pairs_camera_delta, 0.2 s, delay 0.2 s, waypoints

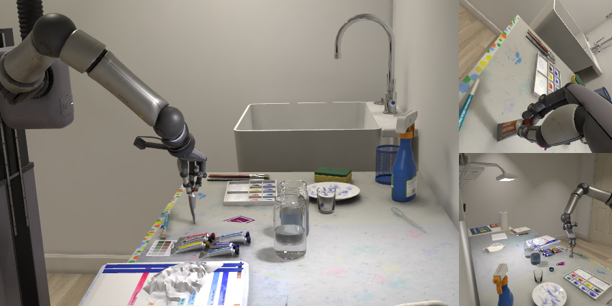R -90 82 1426, 4 97 23, 47 -23 85, 8, tips 12 27 105, 20 46 106, 6 49 105, -8 36 48. Camera 1265, -4 -97 -24

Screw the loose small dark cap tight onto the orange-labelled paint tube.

position x=-1 y=+2 z=+1 rotation rx=+2.8 ry=+53.5 rz=+13.3 grip=-8 thumb thumb_x=+1 thumb_y=+11 thumb_z=-3 index index_x=-1 index_y=-4 index_z=-2 middle middle_x=+0 middle_y=-4 middle_z=-2 ring ring_x=+0 ring_y=-1 ring_z=+0
